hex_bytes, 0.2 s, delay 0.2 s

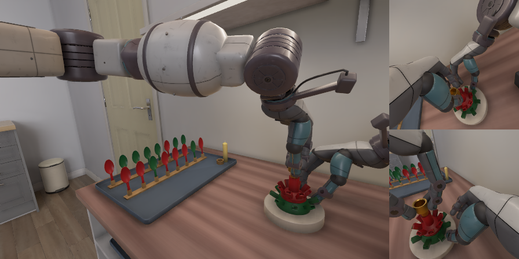R 276 280 439, -57 82 -6, -9 1 100, 41, tips 21 27 153, 34 88 154, 9 89 154. L 219 193 408, 0 100 0, -61 0 -79, 19, tips 28 -38 153, 33 -79 154, 7 -75 153. Base. Camera 323, -2 23 97, 100 7 0

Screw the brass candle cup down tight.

800800800800800800A9A80380E8058008008008008008008027FD8078097FD680BE77D98648087FF7B68048077A6800800800800
